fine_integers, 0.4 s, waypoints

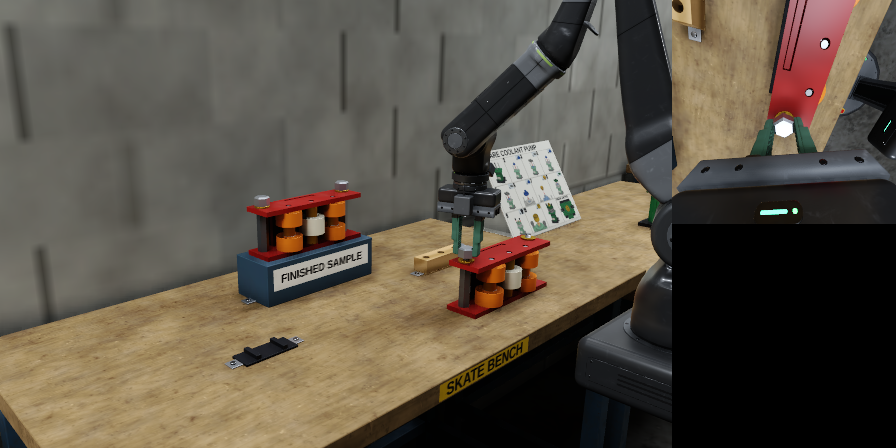R 440 60 131, 0 0 -100, -95 -32 0, 28. Base. Camera -263 1031 504, 72 -64 -26, -67 -74 -1
43989,5993,13058,25518,-18314,10,2771,0,0,0

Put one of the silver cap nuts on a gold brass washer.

43909,5902,12904,15077,-27543,4,0,-1,7,2
